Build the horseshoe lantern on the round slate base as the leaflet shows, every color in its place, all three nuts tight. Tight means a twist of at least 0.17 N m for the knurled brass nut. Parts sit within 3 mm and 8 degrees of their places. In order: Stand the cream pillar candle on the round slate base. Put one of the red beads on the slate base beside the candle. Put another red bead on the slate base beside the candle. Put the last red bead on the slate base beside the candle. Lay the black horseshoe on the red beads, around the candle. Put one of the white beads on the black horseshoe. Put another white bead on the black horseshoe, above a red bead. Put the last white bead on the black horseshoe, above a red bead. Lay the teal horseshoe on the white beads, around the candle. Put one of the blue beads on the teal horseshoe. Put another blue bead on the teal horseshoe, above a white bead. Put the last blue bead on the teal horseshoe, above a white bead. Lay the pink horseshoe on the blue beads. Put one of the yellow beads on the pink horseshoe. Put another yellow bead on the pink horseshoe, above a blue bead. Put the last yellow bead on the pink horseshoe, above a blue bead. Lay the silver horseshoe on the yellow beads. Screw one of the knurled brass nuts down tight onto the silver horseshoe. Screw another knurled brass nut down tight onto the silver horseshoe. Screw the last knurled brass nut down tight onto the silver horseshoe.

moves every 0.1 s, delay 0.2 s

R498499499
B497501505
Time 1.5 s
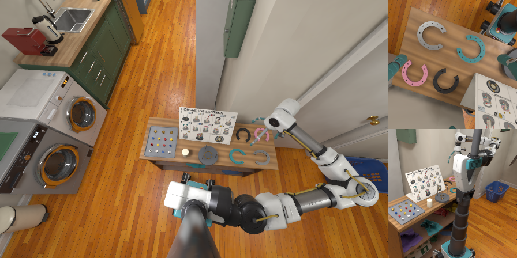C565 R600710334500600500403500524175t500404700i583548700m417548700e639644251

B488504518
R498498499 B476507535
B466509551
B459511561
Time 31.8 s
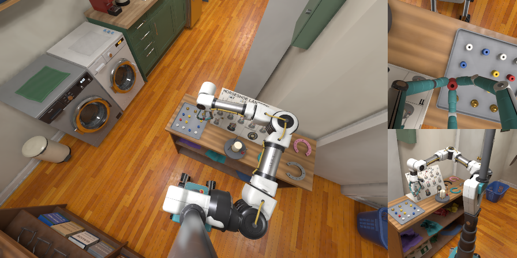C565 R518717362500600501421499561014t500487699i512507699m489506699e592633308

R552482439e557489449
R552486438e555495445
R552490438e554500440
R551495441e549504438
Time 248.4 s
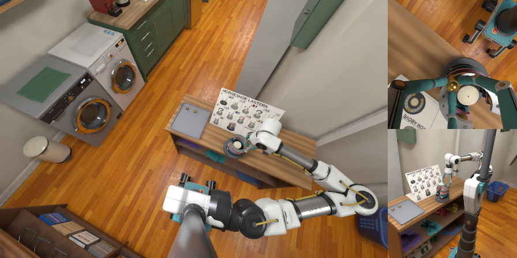C565 R580719314500600500411500546019t500485699i514508699m486508699e640648244

R497498499500569500500
R497498499500569500500
R497498499500569500500
R498498500500569500500e500498497
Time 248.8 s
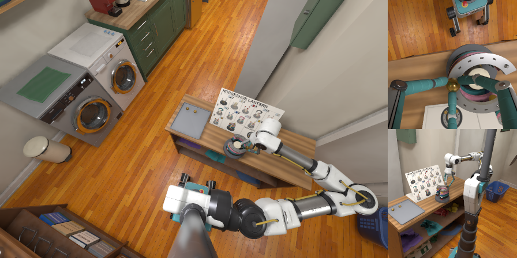C565 R580719314500600500474500597019t500485699i514508699m486508699e640648245

R498498500500570500500
R498498500500570500500
R498498500500569500500
R498498500500569500500e500499497
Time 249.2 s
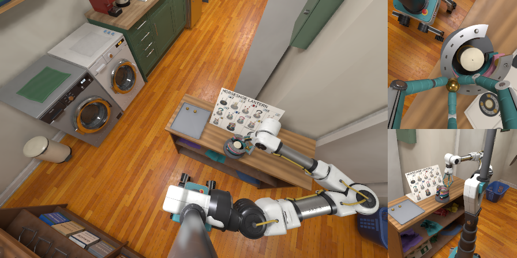C565 R580719314500600500555500584019t500485699i515508699m486508699e639647245

R498498500500569500500
R498498500500569500500
R498498500500569499500
R499498500500557499500e501499496
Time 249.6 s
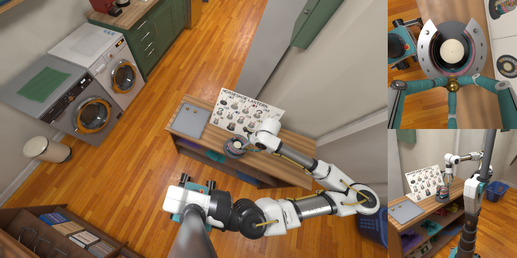C565 R580719314500600500599500515019t500485699i515508699m486508699e639646245

R499498500500535499500
hold
hold
hold
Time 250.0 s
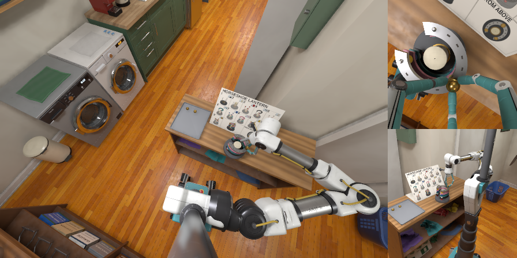C565 R580719314500600500594500465019t500485699i515508699m486508699e639645245

Rt500506498i491496496
R499498499501498500500t500503499i495498498m504498499
R499498499501494500500t500501500i500500501m500501500
R499498499500486500500t500499500i501500500m499501500
R498498499500476500500t500498500i501501500m499501500
